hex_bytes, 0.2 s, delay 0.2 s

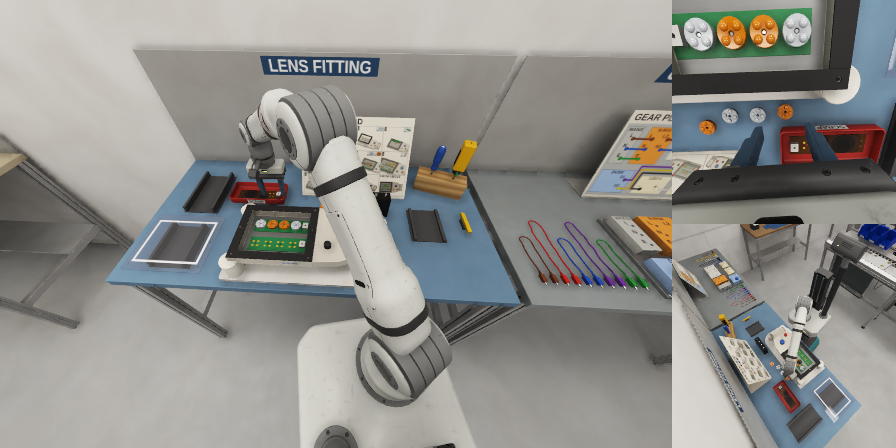R -222 542 587, 0 100 0, -100 0 0, 56. Base. Head -8 51. Camera 641, 0 78 63, 100 0 0

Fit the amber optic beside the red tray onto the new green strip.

7FE80493B8008008007EB800800800800800
